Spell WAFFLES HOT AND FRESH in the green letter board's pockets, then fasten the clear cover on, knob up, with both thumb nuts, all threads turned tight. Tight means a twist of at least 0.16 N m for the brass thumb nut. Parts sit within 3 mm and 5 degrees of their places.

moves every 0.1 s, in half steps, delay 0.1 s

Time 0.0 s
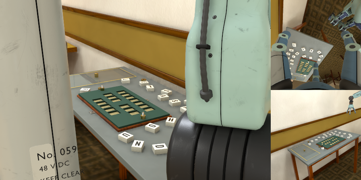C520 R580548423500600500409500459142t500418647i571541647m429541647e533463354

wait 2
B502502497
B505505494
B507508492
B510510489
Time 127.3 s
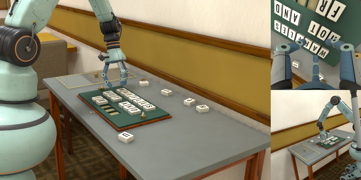C520 R488608572515595471461532586061t500462647i533519647m467519647e446485541

R565502592502508501500
R567506593503508499500
R567506593503510499500
R567510593502510501500
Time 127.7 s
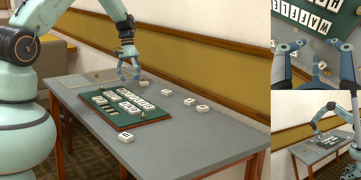C520 R501608593511595471466531589061t500462647i533519647m467519647e454501552

R564516589502508501500
R555522574501506498500
R542526557501506498500
R523526531
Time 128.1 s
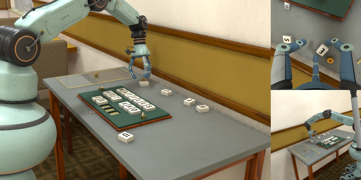C520 R513612609509595470471531591061t500462647i533519647m467519647e460525561

R510524514
hold
R500504500
hold
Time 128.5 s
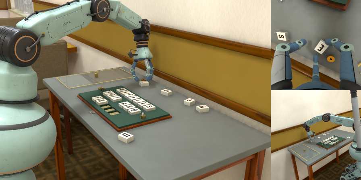C520 R514615610509595470472531591061t500462647i533519647m467519647e461529562

hold
hold
R500510500503500499500
R499520502
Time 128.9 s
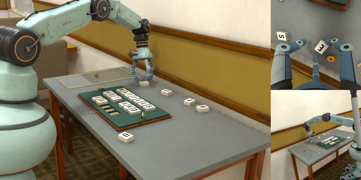C520 R514616610509595471472530591061t500462647i533519647m467519647e461529562

R501522503
R502520501t500506500i495497500m505497500
R500510500t500512500i490494500m511494500
Rt500512500i490494500m511494500
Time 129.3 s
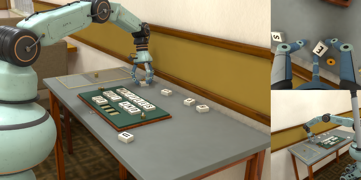C520 R514620611509595471472530591050t500468647i529517647m471516647e461531562

Rt500512500i489494500m511494500
Rt500502499i495498498m505498498
Rt500510495i481491491m519491491
Rt500520488i467484480m533484479
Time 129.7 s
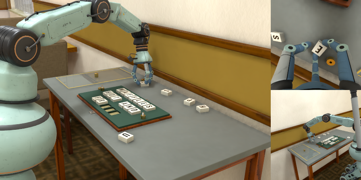C520 R514620611509595472472530591037t500478645i526512647m474511647e461531562

Rt500527483i459480470m541480469
Rt500518489i460484472m540484472
Rt500513492
R501498498
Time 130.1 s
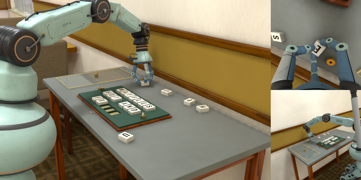C520 R514620611509595472472530591026t500489639i526506645m475505644e461531562

R495484492i460486473
R488470481m539487473
R474466455502496501500
R462472429502492504500
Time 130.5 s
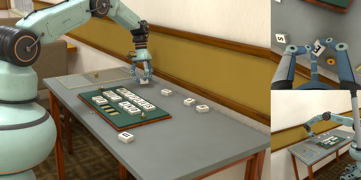C520 R512616608509596472471530591026t500489639i526506645m475505644e460525561

R450478410503492507500
R445484402501492506500
R442488396501492506500
R441492395501492506500
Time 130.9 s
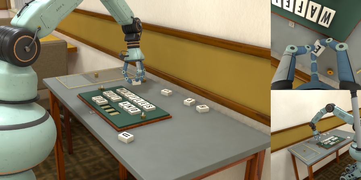C520 R500612585508597475464526590026t500489639i526506645m475505644e455497548

R441496395501490506500
R442498396501490506500
R444500397501492506500
R442502396500492507500
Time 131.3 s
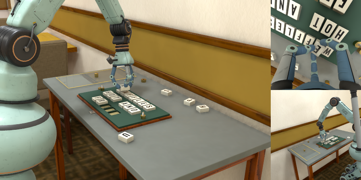C520 R487611563507597478457523587026t500489639i526506645m475505644e449483536

R443504399500492507500
R445506402501492506500
R451510416500492504500
R461514434500494504500
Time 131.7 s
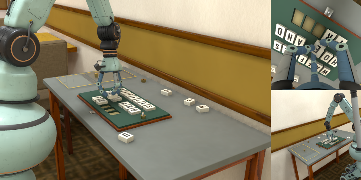C520 R476613542505598479450520584026t500489639i526506645m475505644e445475527

R478516460500496504500
R489516479
R495510492
hold
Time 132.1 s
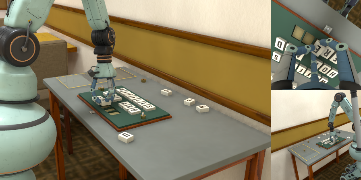C520 R472616536503598479448519584026t500489639i526506645m475505644e446475526

R500500500
hold
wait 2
R503502499498498499500
R506504499497496501500
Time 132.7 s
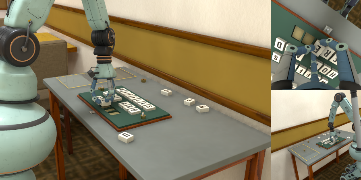C520 R472616536503598479448520583026t500489639i526506645m475505644e446476526

R506506499
R503506499
R503506499
R504504498498500499500t500511494i468489482m532489482
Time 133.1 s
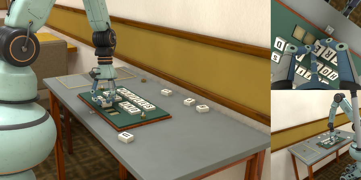C520 R473617536503598478447520582026t500489639i526506645m475505644e447477527

R501506498497500493500t500504498i488496496m512496496
R499506502494500487500t500499500i501500500m499500500
R496508502493500481500t500496500i502501500m498501500
R493508503493498481500t500494501i503502500m496502500
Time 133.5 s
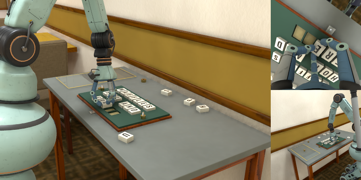C520 R474619535509596475449526582029t500489639i528507646m474506645e446478530

R494502501t500485504i504507500m494508501
R498494499499500497500t500484505i504511501m492510502
R500484500t500486505i505512502m492511502
R500480500t500492503i502509502m495510502
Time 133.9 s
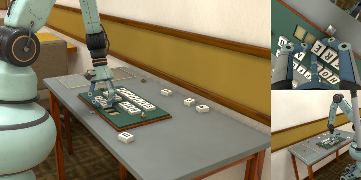C520 R473618536516595473450531581048t500473644i531515646m468513646e444477530

R500486500t500496502i498501501m502504501
Rt500498501i497498500m505500500
hold
Rt500499500
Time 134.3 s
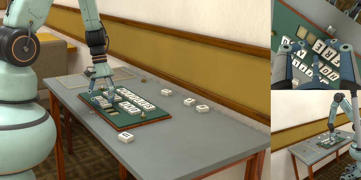C520 R473616536516595473450531581054t500467647i531518647m469518647e443475529

R500498500500502500500t500495500i503501500m497501500
R505490503498516499500i503502500
R512482507498532499500
R519482514500554500500m499501500
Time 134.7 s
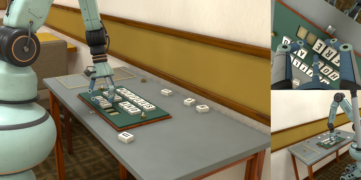C520 R474614536514595471457532584059t500462647i533519647m467518647e443475528

R530486521501574498500
R538490526500588500500
R542492531500596500500
R544494535500598500500
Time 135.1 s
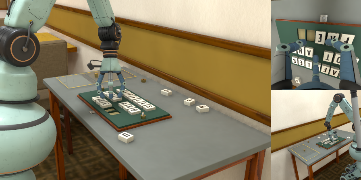C520 R480611541497595469510532594061t500462647i533519647m467519647e450479529

R548496537501600498500
R550496538501598498500
R550496538501598498500
R551498539501600498500
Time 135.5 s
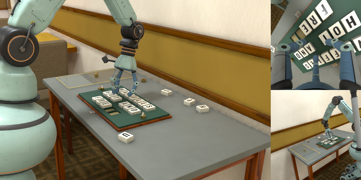C520 R489610549477595480572531562061t500462647i533519647m467519647e459486529

R551500539501598498500
R552500542501598498500
R555500544501600498500
R556502542501600498500
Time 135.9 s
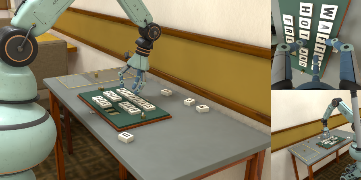C520 R500609559470595501595530496061t500462647i533519647m467519647e466491527

R557502540501600498500
R558502539501600498500
R558502539501600498500
R558504539501598498500
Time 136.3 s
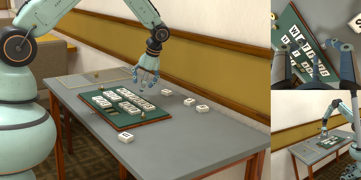C520 R513610568479595521567530432061t500462647i533519647m467519647e469493526

R559504537501598498500
R559506537499600497500
R559506534499600497500
R558508531499600497500
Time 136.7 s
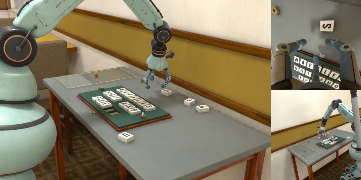C520 R527611577499595530503530405061t500462647i533519647m467519647e470495528

R556510530499598497500
R545514526499584497500
R535516519499568497500
R521516511499544497500
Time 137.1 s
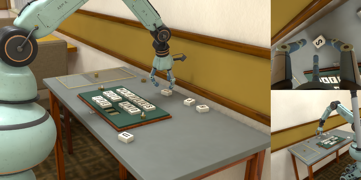C520 R538613582518595524444530423061t500462647i533519647m467519647e471499533

R508516505501524498500
R502508504501510498500
hold
hold
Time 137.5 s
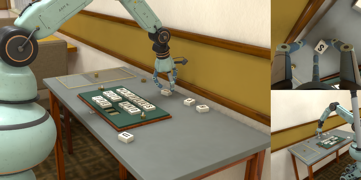C520 R541615584522595521432531434061t500462647i533519647m467519647e471501534

hold
hold
R498512499
R498522499
R500524500
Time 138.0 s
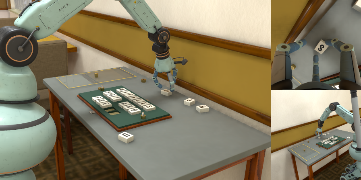C520 R540617583522595521432531433061t500462647i533519647m467519647e472502535

R500518500t500506500i495497500m505497500
R500510500t500512500i489494500m511494500
Rt500512500i489494500m511494500
Rt500512500i489494500m511494500
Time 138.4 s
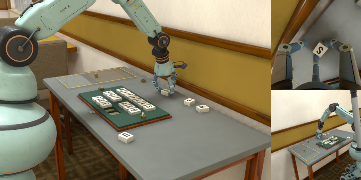C520 R540620583522595521432531433046t500470647i527516647m473516647e472503535

Rt500502499i494497498m506497498
Rt500510494i481491490m519491490
Rt500520488i467483479m533484479
Rt500526484i459480470m541480470
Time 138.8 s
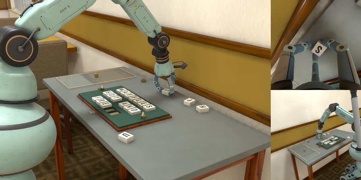C520 R540620583522595521432531433033t500482643i526509646m474509646e472503535

Rt500519489m540484472
Rt500514491i460485473
R498498499500498500500
R496486495500486500500
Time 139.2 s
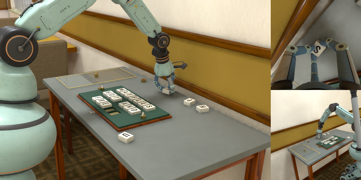C520 R540620583522595521432531433026t500489639i525506645m475506645e472503535

R490474489500470500500
R478472482498448499500
R467478473497428501500
R461480464497412501500
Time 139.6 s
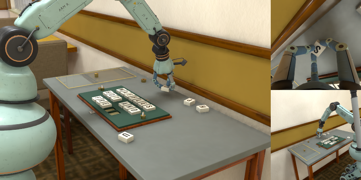C520 R537615581516595526455531416026t500489639i525506645m475506645e471498531

R456486461498402499500
R451488458497398498500
R449492457497398498500
R449494457497400498500
